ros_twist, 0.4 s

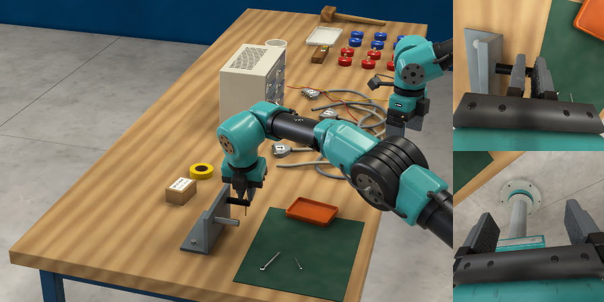R 602 -216 223, 0 0 -100, 0 -100 0, 94. L 852 66 100, 12 -32 -94, -93 -36 0, 13. Camera -65 1299 1004, 55 -70 -46, -78 -62 0

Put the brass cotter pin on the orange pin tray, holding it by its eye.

right_twist: {linear: {x: 0.000, y: 0.000, z: 0.000}, angular: {x: 0.00, y: 0.00, z: 0.00}}
right_gripper: {position: 0.094}
left_twist: {linear: {x: 0.000, y: 0.000, z: 0.000}, angular: {x: 0.00, y: 0.00, z: 0.00}}
left_gripper: {position: 0.000}
